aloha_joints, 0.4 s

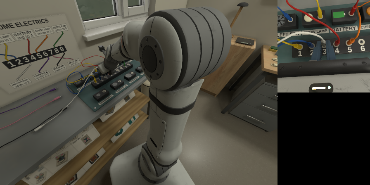R joints -4 1 117 30 26 -43, 579 86 867, 59 26 -76, 41 -91 0, 11. Torso joints 212. Base. Camera -3 116 1245, 63 -29 -71, -42 -91 0
[-0.070, 0.021, 2.046, 0.526, 0.461, -0.757, 0.10, 0.212, 0.000, 0.000, 0.000]

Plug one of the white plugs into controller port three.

[-0.070, 0.035, 2.066, 0.562, 0.432, -0.797, 0.00, 0.212, 0.000, 0.000, 0.000]
